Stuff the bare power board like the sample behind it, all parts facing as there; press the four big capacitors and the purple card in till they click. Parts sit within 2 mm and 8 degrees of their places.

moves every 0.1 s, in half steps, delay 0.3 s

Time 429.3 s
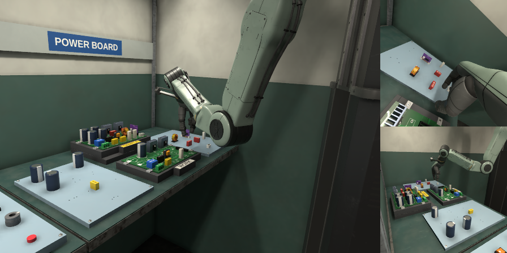C514 R502571516500600500559500581023t519527648i520585650m508552590r487548580e529541417

R502526518
R500514507
hold
hold
R499504498
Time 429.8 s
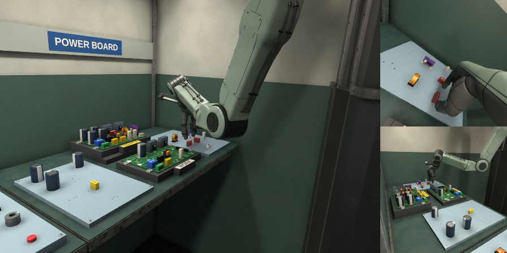C514 R504579527500600499558500582023t519527648i520585650m508552590r487548580e528539425

R499516498
R500530500500502500500t501502500i500499500
R500532500t500505500i500496500
R500524500t500505500
R500514500t500504500i500496500
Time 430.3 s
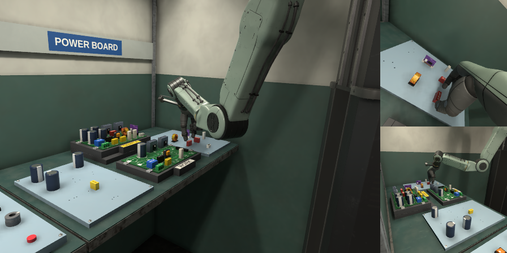C514 R503581527500600500558500581023t519527648i520585650m508552590r487548580e528539424

Rt500504500i500496500
Ri500496500
Rt500499500i500495500
Rt500503499i500496499
Rt501511497i501490497m500500497r500501497
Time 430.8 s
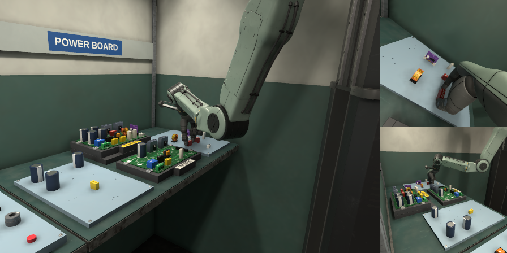C514 R503586527500600500559500581014t519533649i520580650m508552590r487548580e528539424

R499496498t502519495i502485495m500499496r500500496
R499476498t502519495i503484495
R498456497t502519495i503484495m500500496r500500497
R484452480m500500496r500500497
R468460456m500500496r500500497
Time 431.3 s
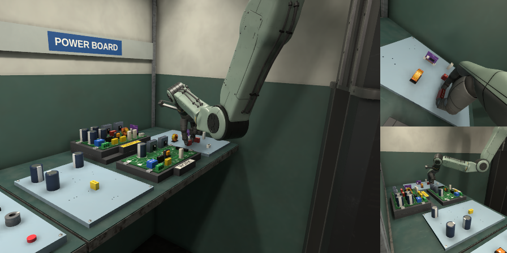C514 R503585527500600500559500581011t519534648i521578650m508552587r487549576e528539424

R455472436i502483495m500500496r500501497
R446482423m500500496r500501497
R440492417
R440498417m500501497r500501497
R441502419
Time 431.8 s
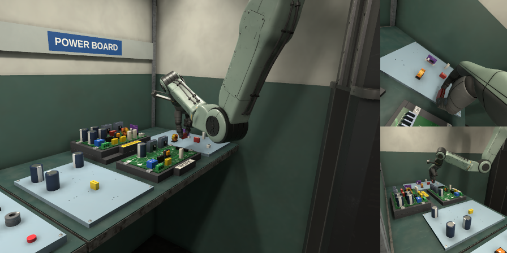C514 R496574516500600500559500581011t520534648i521578650m508552580r487549572e527540420

R444506420
R449512428m500501499r500502499
R458516441
R471520460
R484522477
